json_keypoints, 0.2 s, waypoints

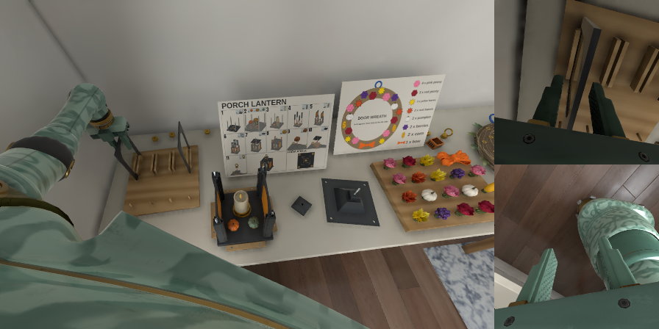R 123 -313 160, 1 -1 -100, -99 12 -1, 48. L 368 644 148, 0 -2 -100, 53 -84 2, 30. Base. Head 24 55. Camera 92 29 753, 52 23 -82, 40 -92 0
{"right": {"points": [121.7, -312.1, 279.7, 156.5, -317.0, 160.0, 88.9, -308.6, 159.3]}, "left": {"points": [368.0, 646.7, 267.6, 382.0, 622.9, 148.2, 355.0, 665.5, 147.1]}, "base": [0.0, 0.0, 0.000], "head": [0.413, 0.964]}

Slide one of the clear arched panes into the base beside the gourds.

{"right": {"points": [121.7, -312.2, 279.6, 156.6, -317.1, 159.9, 88.9, -308.7, 159.3]}, "left": {"points": [367.4, 646.4, 267.0, 374.2, 635.5, 147.3, 363.3, 652.8, 146.8]}, "base": [-0.1, 0.1, 0.000], "head": [0.413, 0.962]}
